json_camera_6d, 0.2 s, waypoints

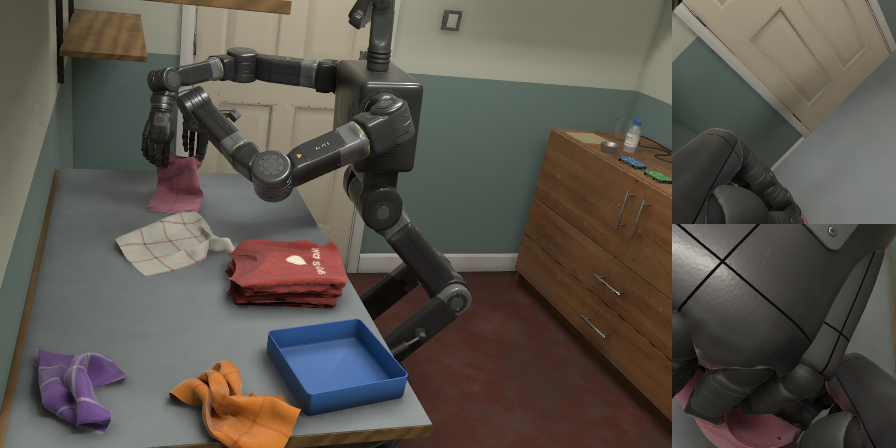R -477 -173 1966, -15 83 54, 8 56 -83, 0, tips 16 42 123, 21 57 126, 4 56 126, -12 50 122, -27 52 109. L -374 -192 1971, -15 84 52, 4 53 -85, 0, tips 15 -40 126, 18 -48 125, 5 -49 127, -12 -47 122, -28 -49 109. Base. Camera 784, 13 -91 -40
{"right": {"position": [-0.477, -0.173, 1.966], "rotation": [0.985, 0.083, 0.151, 0.079, 0.557, -0.827], "gripper": 0.000, "thumb": [0.016, 0.042, 0.123], "index": [0.021, 0.057, 0.126], "middle": [0.004, 0.056, 0.126], "ring": [-0.012, 0.050, 0.122], "little": [-0.027, 0.052, 0.109]}, "left": {"position": [-0.374, -0.192, 1.971], "rotation": [0.988, 0.109, 0.114, 0.039, 0.530, -0.847], "gripper": 0.000, "thumb": [0.015, -0.040, 0.126], "index": [0.018, -0.048, 0.125], "middle": [0.005, -0.049, 0.127], "ring": [-0.012, -0.047, 0.122], "little": [-0.028, -0.049, 0.109]}, "base": [0.000, 0.000, 0.000]}

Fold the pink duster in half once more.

{"right": {"position": [-0.477, -0.180, 1.983], "rotation": [0.986, 0.080, 0.149, 0.080, 0.551, -0.831], "gripper": 0.000, "thumb": [0.018, 0.058, 0.116], "index": [0.020, 0.045, 0.122], "middle": [0.004, 0.051, 0.123], "ring": [-0.012, 0.050, 0.122], "little": [-0.027, 0.052, 0.109]}, "left": {"position": [-0.373, -0.199, 1.988], "rotation": [0.988, 0.106, 0.113, 0.040, 0.526, -0.849], "gripper": 0.000, "thumb": [0.017, -0.067, 0.115], "index": [0.020, -0.036, 0.119], "middle": [0.005, -0.040, 0.122], "ring": [-0.012, -0.048, 0.122], "little": [-0.027, -0.049, 0.109]}, "base": [0.003, 0.014, 0.000]}
